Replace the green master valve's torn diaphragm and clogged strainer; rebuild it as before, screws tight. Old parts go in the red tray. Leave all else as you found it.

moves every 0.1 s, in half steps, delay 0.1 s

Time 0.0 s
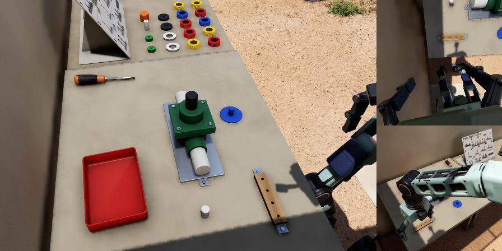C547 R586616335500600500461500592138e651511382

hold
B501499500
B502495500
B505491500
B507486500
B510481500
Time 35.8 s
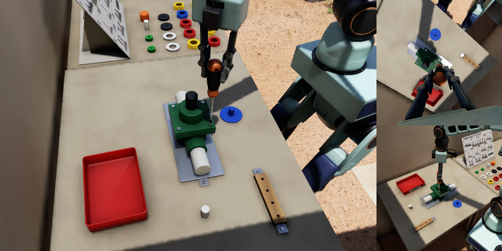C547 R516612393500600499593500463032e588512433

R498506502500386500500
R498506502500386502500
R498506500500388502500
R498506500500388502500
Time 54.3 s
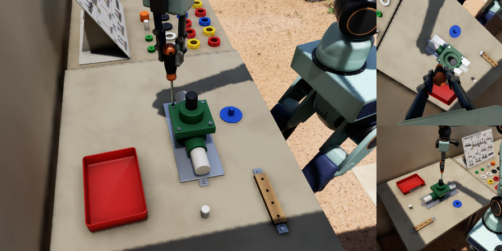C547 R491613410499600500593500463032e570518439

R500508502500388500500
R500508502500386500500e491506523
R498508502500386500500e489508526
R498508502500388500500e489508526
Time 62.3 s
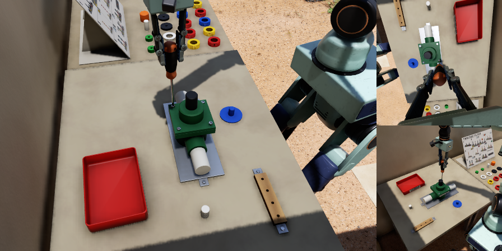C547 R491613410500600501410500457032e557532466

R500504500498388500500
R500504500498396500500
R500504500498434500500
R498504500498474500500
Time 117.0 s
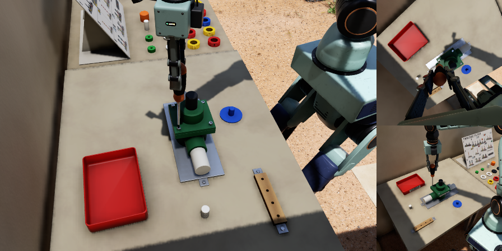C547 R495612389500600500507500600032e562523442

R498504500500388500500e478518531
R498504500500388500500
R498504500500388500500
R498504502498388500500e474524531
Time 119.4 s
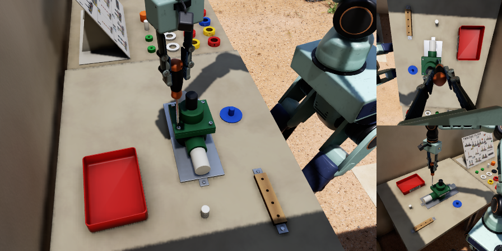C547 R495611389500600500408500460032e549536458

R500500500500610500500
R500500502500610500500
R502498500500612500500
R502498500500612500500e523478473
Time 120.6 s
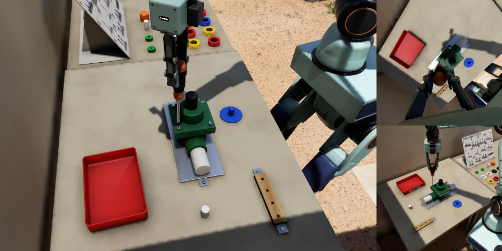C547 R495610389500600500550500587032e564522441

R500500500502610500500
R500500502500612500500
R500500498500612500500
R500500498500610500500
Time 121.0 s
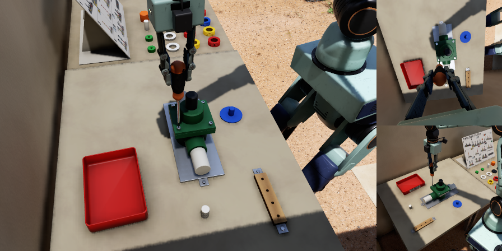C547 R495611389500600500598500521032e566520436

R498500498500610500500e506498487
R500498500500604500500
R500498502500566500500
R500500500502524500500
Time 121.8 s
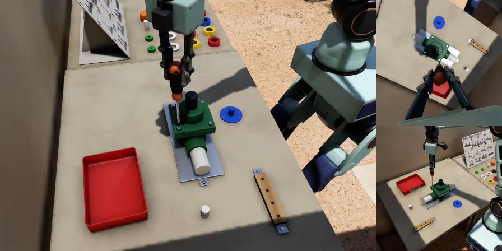C547 R495611389500600500582500443032e568519432

R500518500500494500500
R502514500500454500500
R502508500500412500500
R500506502500392500500e487506522
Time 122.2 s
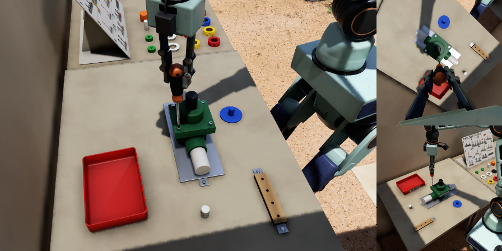C547 R495612389499600500593501464032e568519432

R500506502500388498500
R500506502498388498500
R500506502500388500500
R500506502500386500500
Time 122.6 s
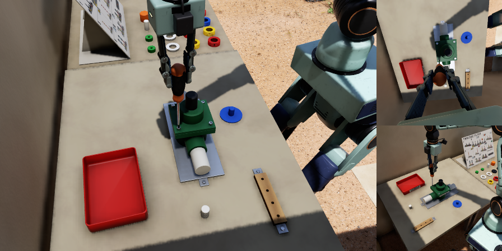C547 R495612389500600500594500534032e566520436

R498506502500386500500e481512526
R498506502500386498500
R498506502500388498500
R498506500500388500500
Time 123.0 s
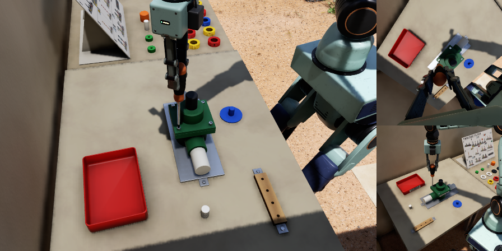C547 R495612389500600500538500593032e562522441

R500506500500386500500e477516529
R498506500500388500500
R498506502500388500500
R498506502500388500500e474524533
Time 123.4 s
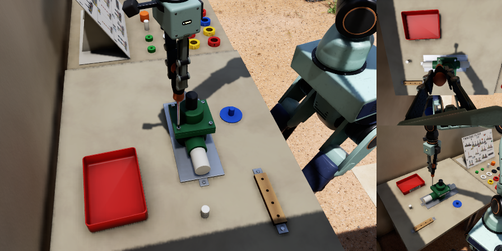C547 R495612389500600500447500585032e559525446

R498506500500388500500
R496506500500386498500
R498506500500388500500
R500506500498386500500e472532532
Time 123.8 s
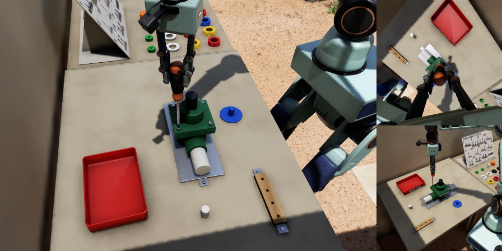C547 R495612389500600501402500518032e553530452

R498506500498386500500
R498506500500388500500e467538528
R498506498500388500500
R500504500500388500500
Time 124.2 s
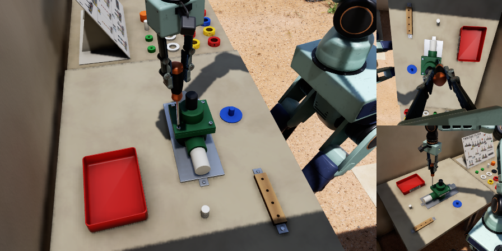C547 R495612389499600501421500439032e548537458

R498504500498396500500e475540523
R500504500498432500500
hold
R498504500500496500500
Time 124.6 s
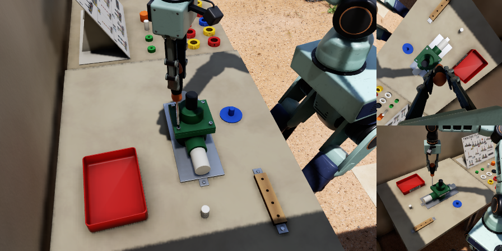C547 R495612389499600500469500405032e543544462

hold
hold
R500496500
R500486500500506500500
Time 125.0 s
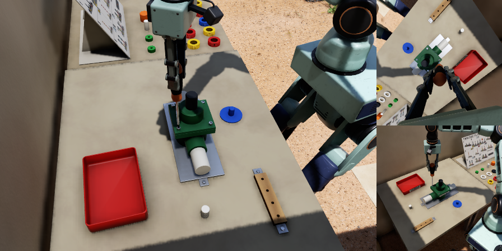C547 R495612389500600501470500405032e543544462

R502486500500546500500
R506492497500588500500
R513496494500606500500e530460482
R521498491500612500500e534460482
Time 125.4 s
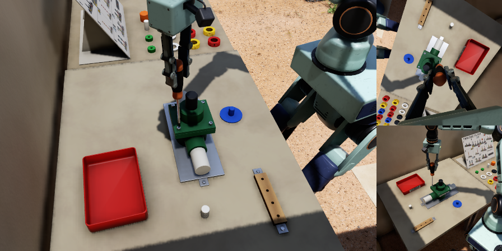C547 R496610389500600500432500426032e546540460

R527498493500612500500e542456479
R534498494500610500500e549452476
R540496497500612500500e558450477
R545498503500612500500e564452476
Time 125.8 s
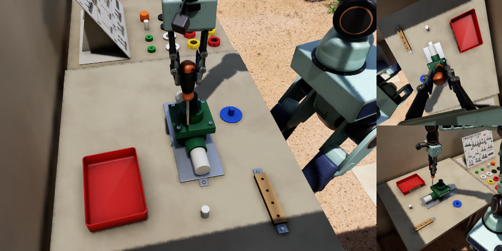C547 R502610387500600500400500501032e555530455

R548498512500612498500e572450477
R549498520500610498500e579452474
R544500529500610500500e583456472
R539500536500612500500
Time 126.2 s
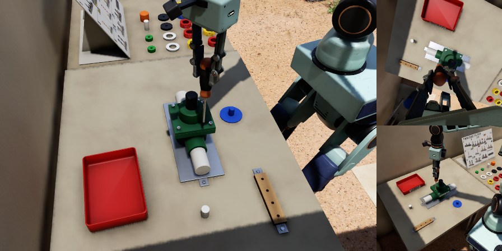C547 R512610390500600500433500575032e570519450

R531500543500612498500
R524500547500610498500
R514502551502610498500
R504500550502612498500
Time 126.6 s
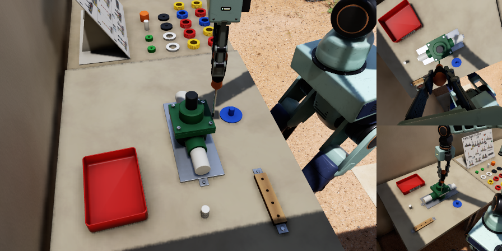C547 R518610399500600499511501599032e589512442

R495502545502610498500
R489502542502610500500
R482502536502612500500
R480502531500610500500e488504514
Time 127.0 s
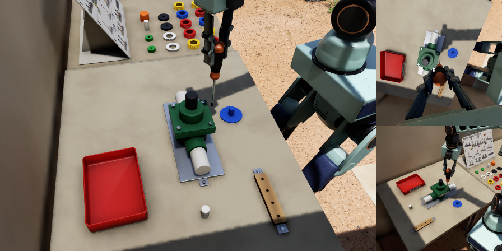C547 R518611408500600500575500567032e594511438

R479504525500610500500
R480502519500612500500
R485502508502612500500
R491502505502602502500
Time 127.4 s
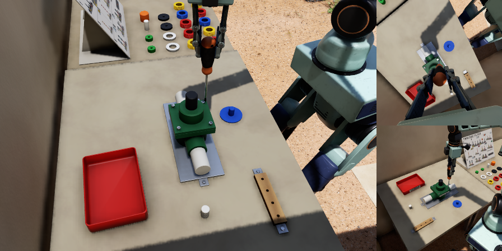C547 R513611414500600499598500479032e591511440

R496502502500564502500
R500500500500524500500
hold
hold
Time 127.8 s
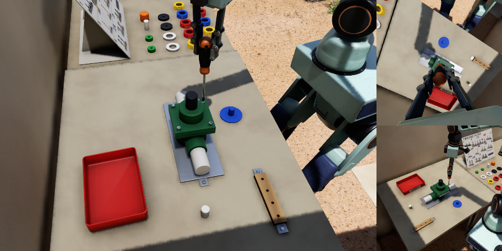C547 R512612414500600500582500443032e591512440

R500510500
R500518502500492500500
R500514502500454500500
R502508500500412500500e494502513
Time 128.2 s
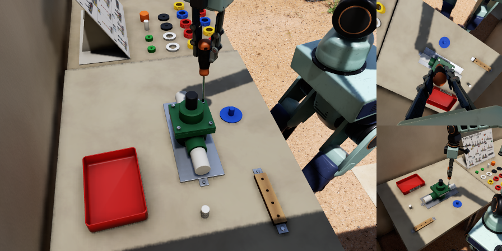C547 R512613414500600500586500449032e590512440

R502506500500394500500
R500506502500390500500
R500506502500388500500
R500506502500386500500e494504517
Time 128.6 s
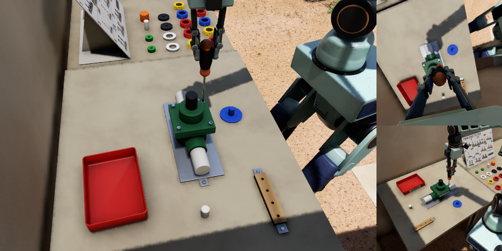C547 R512613414499600500597501524032e589512442

R500506502500388500500
R500504502500388500500
R500504502500386500500
R498504502500388500500e487506528
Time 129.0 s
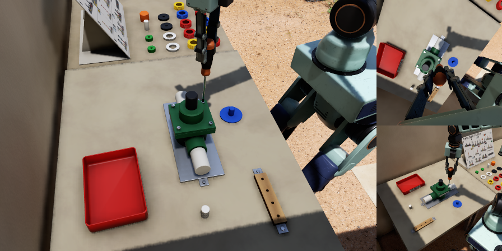C547 R512613414500600500556500583032e588512445

R498504500500388500500
R498504500500386500500e483510540
R498504500500388502500
R498504502500388502500e478518553
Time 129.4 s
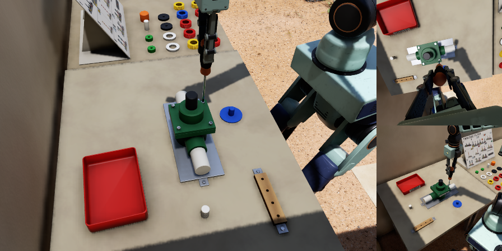C547 R512613414500600501466499594032e586514452

R498504502500386500500
R498504502500388500500
R498504500500388500500
R498504500500386500500e460540567
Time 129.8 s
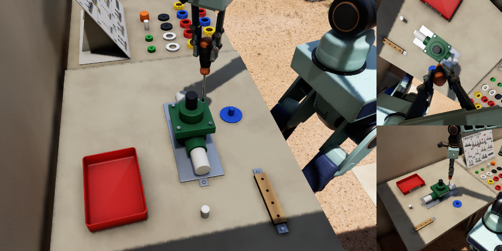C547 R512613415500600501408499539032e581518463

R496504500498386500500
R498504500498386500500
R498504498498388500500
R500504498500386500500
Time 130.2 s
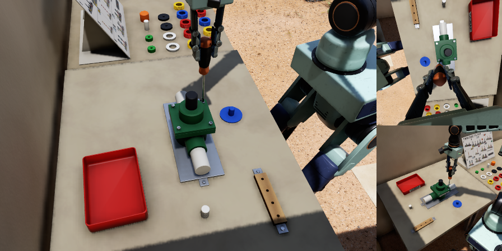C547 R512613415500600501410500457032e572527476

R500504498498388500500e455562548
R500504500498394500500
R498504500498434500500
R500504500498474500500
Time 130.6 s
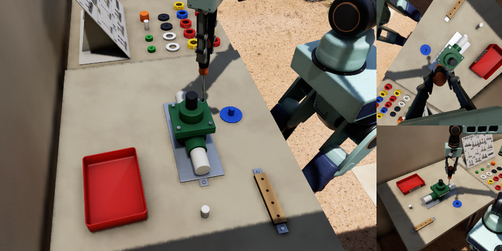C547 R512613414499600501459500409032e564539485

hold
hold
R498494498
R498486498500508500500
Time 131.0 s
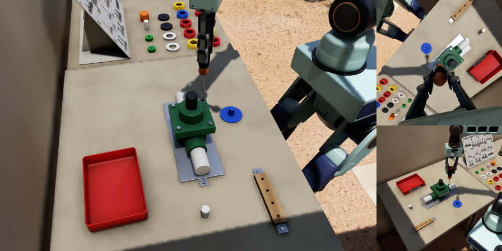C547 R512613414499600500470500405032e563540486

R500486500500546500500
R500494502500588500500
R500500502498608500500
R500500502500610500500e542450461
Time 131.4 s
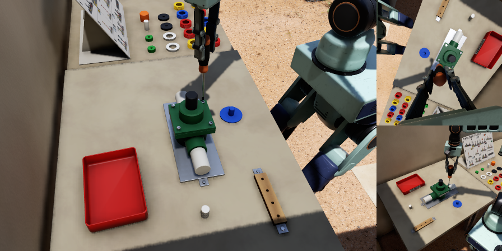C547 R511611414499600500432500427032e567535483

R502498502500610500500
R500498500500612500500
R502500502500610500500
R502500500500610500500
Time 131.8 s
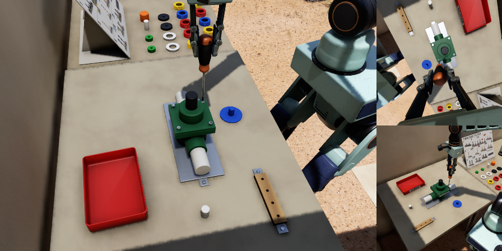C547 R512612415500600500400500491032e576524472

R502498500500610500500e535466441
R502498500500612500500
R500500500500612500500
R502500498500612500500e525482445
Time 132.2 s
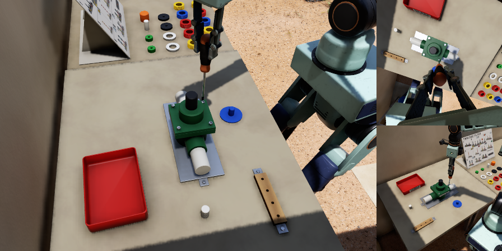C547 R512611415500600500426499568032e584516459

R502500498500608500500
R502500500500610500500
R500498500500610500500e511492471
R500498498500612500500
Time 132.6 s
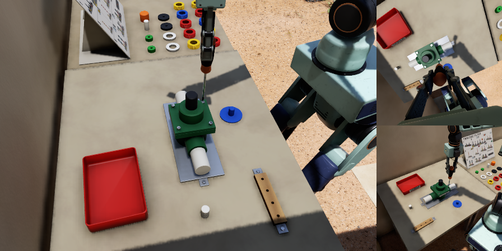C547 R512612415500600500511500599032e588513448

R500500498500610500500
R500500498500610500500
R500500500500610500500e503500492
R500500500500612500500
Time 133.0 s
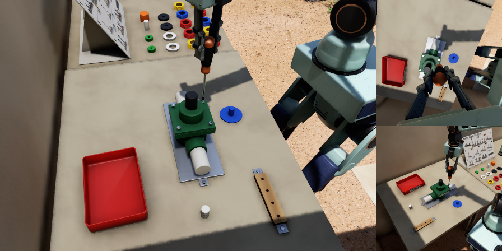C547 R512611414500600500581500559032e590512443

R500500500500612500500
R498500498500612500500
R498500498500612500500
R498500498500606500500
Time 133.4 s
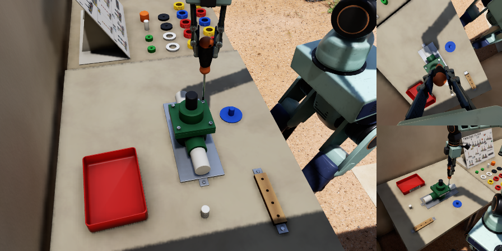C547 R512611414500600500600500490032e590512441

R500500500500566500500
hold
hold
R500500500500500500500
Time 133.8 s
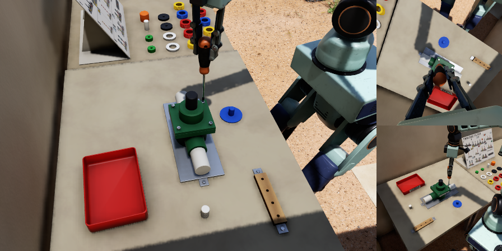C547 R512612414500600500582500443032e590512440

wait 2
R500508500
R502518500502494502500
R502514500502456502500e495502511
R502508500500412500500
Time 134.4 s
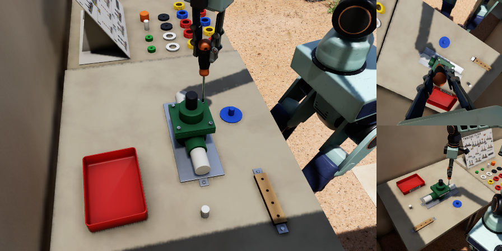C547 R512613414499600501585501448032e590512440

R500506502500392498500
R500506502500388500500
R502506502500386500500
R502506502500388500500e496502515
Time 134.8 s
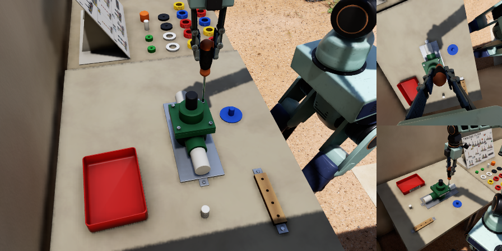C547 R512613414499600500597501523032e589512442

R500506502500386500500
R500506502500386500500
R498506502500388500500e491504523
R498506502500388502500
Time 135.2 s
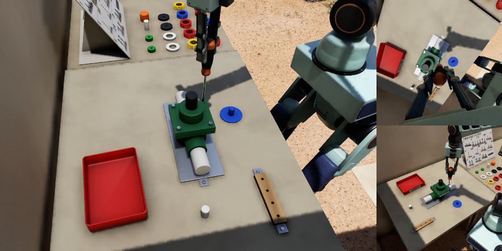C547 R513613414499600500547500588032e589512445

R498506502500388502500e486508536
R498506500500386500500
R498506500500388500500
R498504502500388500500e475522557
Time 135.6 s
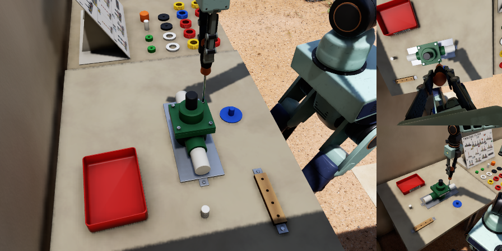C547 R512613415500600500467500594032e586514452

R498504500500386500500
R498504500500386500500
R498504500498388500500
R498504500498388500500e458544568
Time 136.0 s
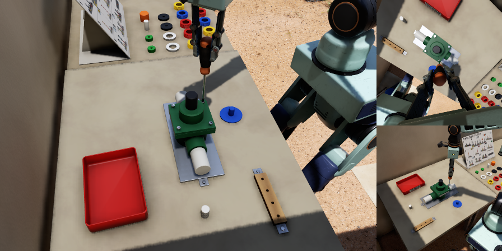C547 R512613414500600501408499539032e580519464

R498504500500386500500
R498504498500388500500
R498504498500388500500
R500504500498386500500e454558550
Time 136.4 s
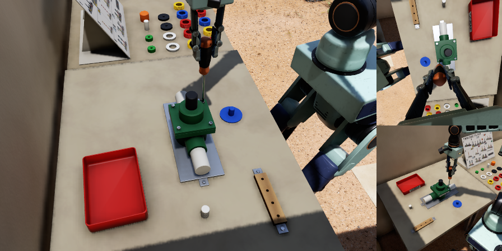C547 R512613414500600501409500458032e571528477

R500504500498386500500
R500504500498396500500
R500504498500432500500
hold
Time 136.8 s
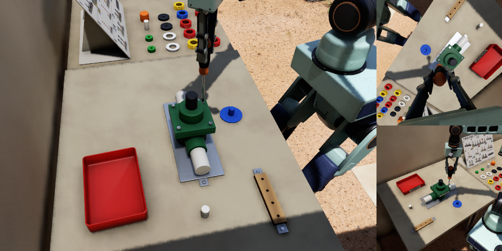C547 R512613414499600501465500407032e563539486

hold
hold
R498496500
R498488500498506500500
R498486500498546500500
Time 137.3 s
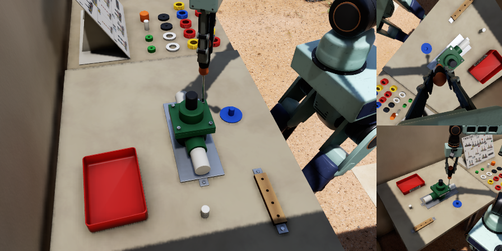C547 R512613414499600501469501405032e562541486

R500492502498588500500e532460478
R500498502500606500500
R500500502500612500500
R502498500500610500500
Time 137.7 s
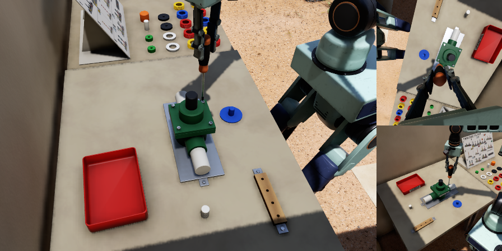C547 R512611414499600500431500427032e568533482

R502498500500610500500
R500500502500612500500
R502500502498610500500e540462447
R502500500498610500500
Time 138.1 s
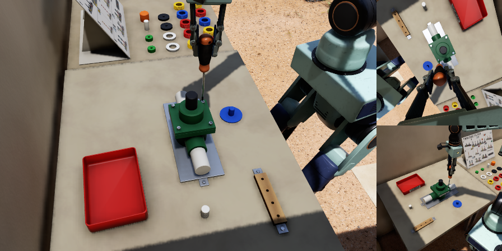C547 R512611415499600500401499513032e577522470

R502500500500612500500
R502498498500610500500
R502498500500610500500e527480444
R500500500500612500500
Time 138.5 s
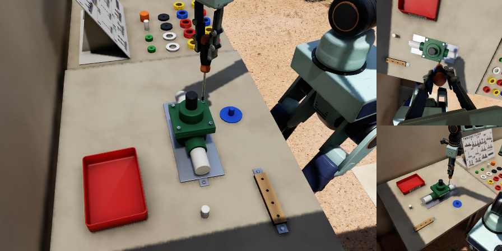C547 R512612415499600500434499575032e585515456

R500500500498612500500
R500498498498610500500
R502500500500610500500
R500500500500612500500e502498484
